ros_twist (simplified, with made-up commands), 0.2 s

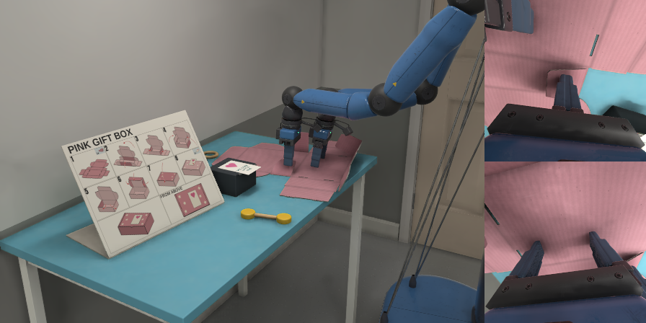R 507 -36 16, 14 0 -99, 0 100 0, 83. L 584 74 37, 5 4 -100, 0 100 4, 0. Base. Camera 94 1749 697, 34 -87 -35, -93 -36 -2

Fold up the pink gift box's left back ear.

right_twist: {linear: {x: 0.000, y: 0.000, z: 0.000}, angular: {x: 0.01, y: 0.00, z: 0.00}}
right_gripper: {position: 0.083}
left_twist: {linear: {x: 0.000, y: -0.018, z: -0.066}, angular: {x: 0.00, y: 0.00, z: 0.00}}
left_gripper: {position: 0.000}
cmd_vel: {linear: {x: 0.000, y: 0.000}, angular: {z: 0.00}}
